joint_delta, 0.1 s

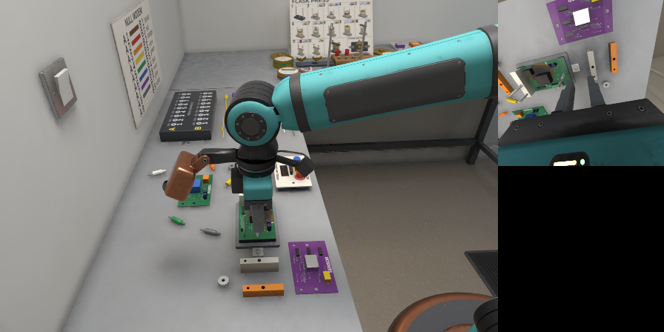R joints -11 -4 109 0 74 -11, 599 103 908, 0 0 -100, -37 93 0, 25. Base. Camera 422 576 1372, 31 -77 -56, -94 -35 -4

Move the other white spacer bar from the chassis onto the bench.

R550505444499552450500 B500500500
